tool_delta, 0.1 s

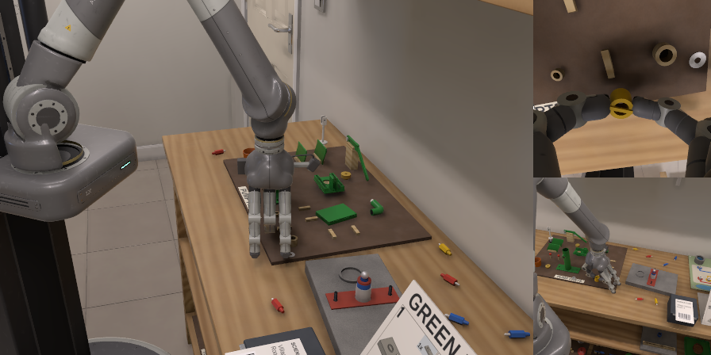R 5 637 1027, 0 100 1, 0 1 -100, 18, tips 0 -23 157, 30 107 171, 0 19 160, -30 108 169. Camera 675, 0 46 89, 100 0 0

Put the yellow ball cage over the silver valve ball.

R500500500500500500485t500504498i500495503m500493497r500492505
